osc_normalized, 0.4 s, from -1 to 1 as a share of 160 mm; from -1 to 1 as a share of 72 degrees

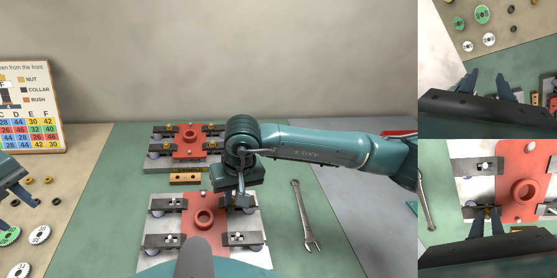R 376 -79 949, -1 0 -100, -17 99 0, 16. L 319 355 1032, 0 0 -100, 86 -52 0, 41. Base. Camera 113 -5 1406, 72 -4 -69, -5 -100 0

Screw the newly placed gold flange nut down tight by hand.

[-0.015, -0.001, -0.037, 0.001, 0.006, -0.082, 0.87, 0.000, 0.000, 0.000, 0.000, 0.000, 0.000, 0.26, 0.000, 0.000, 0.000]
